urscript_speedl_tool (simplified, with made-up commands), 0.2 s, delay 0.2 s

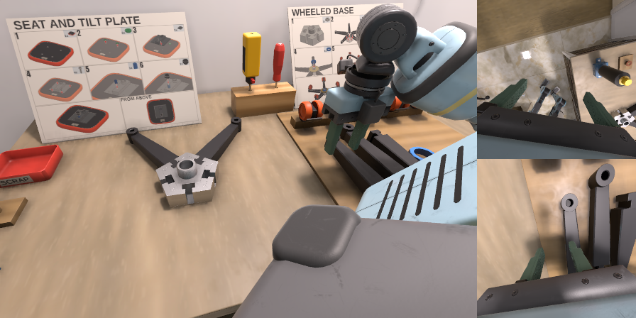R 216 286 380, 0 100 0, 96 0 29, 48. L -438 88 -79, 0 100 1, 21 -1 98, 110. Base. Head -52 40. Camera 363, 0 65 76, 100 0 0

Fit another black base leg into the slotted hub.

right: speedl(in_tool([-0.080, 0.044, -0.002, -0.03, -0.02, 0.11]), a=5)
right: rq_move(144)
left: speedl(in_tool([0.000, 0.000, 0.000, 0.00, 0.00, 0.00]), a=5)
left: rq_move(0)
set_base([0.000, 0.000, 0.00])
set_head([0.00, 0.00])
